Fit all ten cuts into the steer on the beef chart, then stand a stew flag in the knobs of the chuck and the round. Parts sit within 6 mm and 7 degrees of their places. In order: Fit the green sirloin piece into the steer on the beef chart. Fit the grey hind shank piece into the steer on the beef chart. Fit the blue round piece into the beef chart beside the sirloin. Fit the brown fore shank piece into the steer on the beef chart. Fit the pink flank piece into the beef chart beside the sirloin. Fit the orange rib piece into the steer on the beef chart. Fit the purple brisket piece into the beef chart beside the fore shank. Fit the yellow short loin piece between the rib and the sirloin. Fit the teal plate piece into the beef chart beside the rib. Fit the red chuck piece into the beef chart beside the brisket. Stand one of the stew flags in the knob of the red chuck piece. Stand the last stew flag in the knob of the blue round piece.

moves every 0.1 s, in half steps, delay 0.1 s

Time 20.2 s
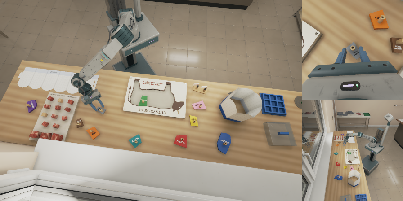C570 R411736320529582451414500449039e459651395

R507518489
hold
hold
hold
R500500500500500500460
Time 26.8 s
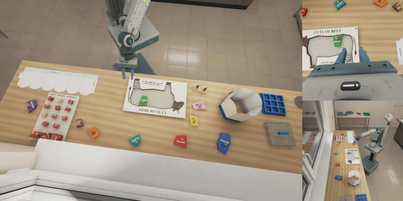C570 R460698361498582443400501505039e495608464

R492470495500486500500
R496484498500492500500
R498492498
hold
R500500500
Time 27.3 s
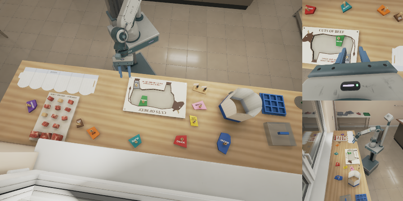C570 R458693360503582443400501496039e491606465

hold
B500500502
B500500511
B500500526
B500500544
R502500502 B500500558
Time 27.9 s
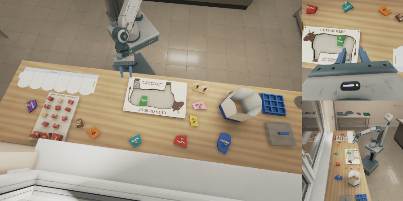C570 R466693361506582443400501490039e492606468

B500500568
R502500500 B500500575
R502500500 B500500579
B500500580
B500500576
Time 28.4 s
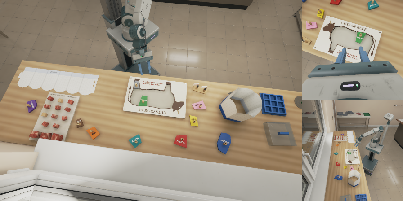C570 R496693369519582446405501468039e498606480

B500500570
B500500559
B500500547
B500500531
R498500498 B500500516
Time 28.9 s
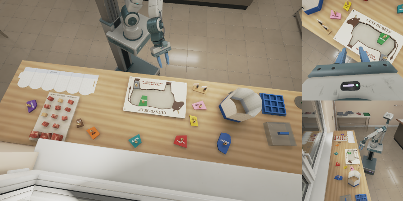C570 R521693382530582451414501449039e500606491

B506500512
R498500498 B516500523
B527501541
B531501549
R502500502 B526501542
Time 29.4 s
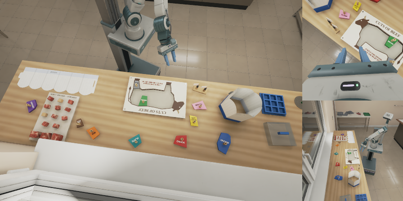C570 R537693386534582454419501441039e507606492

B514500521
R496498500 B507500506
R494498498 B508500499
B516500501
B525500505
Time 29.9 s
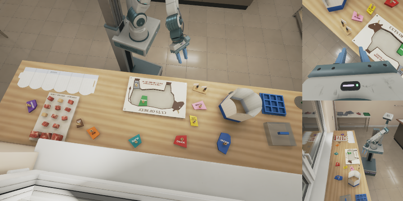C570 R550692388537582456423501437039e513606491

B534500509
B542501512
B548501514
B554501514
B559501513
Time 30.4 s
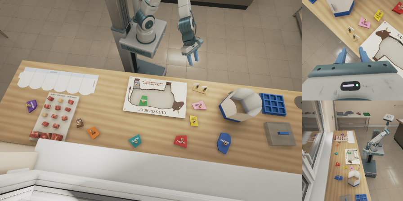C570 R574693384539582458425501434039e532606486

B565501515
B569501517
B572501518
B575501518
B577502519
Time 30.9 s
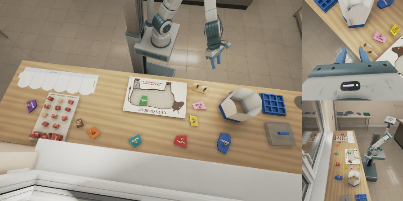C570 R608693379541582460429501430039e565606478

B578502519
R502500502 B578502519
R500500500 B578501517
R500500500 B577501518
B574501518
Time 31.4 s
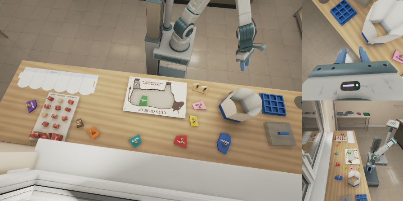C570 R656693375543582463434501425039e602606472

B571501518
B567501517
B562501516
B557501514
B551501512
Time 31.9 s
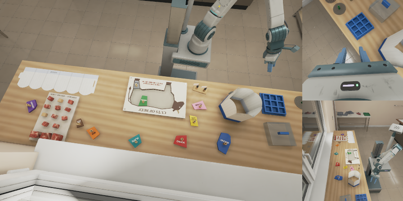C570 R690693375545582465438501421039e633606468

B545501510
B538501509
B530501506
B522501504
B514500502
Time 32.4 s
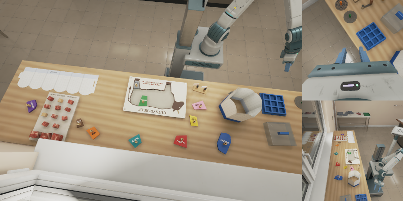C570 R713693376546582467441501419039e651606467

B507500501
hold
hold
hold
hold
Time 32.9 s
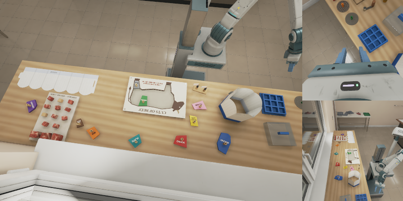C570 R714693376547582467441501419039e652606467

R481506481 B500500500
R459512459500502500500
R435516432500504500500
R425516421500504498500
R416510417500504498500
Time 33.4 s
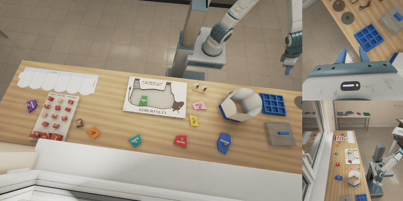C570 R703695365546582466439501420039e649603456

R412504414500506500500
R414500414500506500500
R416500413500506500500
R414500412e522512440
R414500412498504500500e532518438
